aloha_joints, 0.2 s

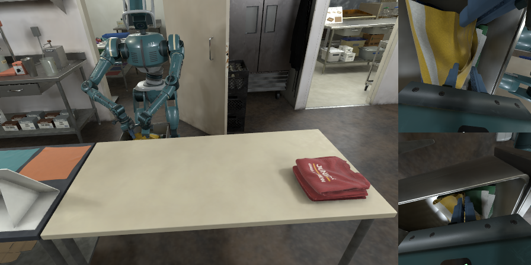R joints 45 32 -78 85 63 -61 -39, 426 -94 715, 1 28 -96, -100 0 -1, 4. L joints 58 -3 -92 34 97 -83 -56, 417 -1 718, -50 -13 -86, -87 4 50, 28. Torso joints 423. Base. Camera 1708 356 1524, -85 0 -53, 2 100 -5
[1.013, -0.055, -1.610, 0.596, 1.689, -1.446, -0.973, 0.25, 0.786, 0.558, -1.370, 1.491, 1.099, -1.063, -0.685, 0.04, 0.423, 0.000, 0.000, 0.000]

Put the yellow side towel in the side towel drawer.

[1.010, -0.048, -1.609, 0.608, 1.691, -1.450, -0.969, 0.16, 0.786, 0.558, -1.369, 1.491, 1.100, -1.063, -0.685, 0.00, 0.423, 0.000, 0.000, 0.000]
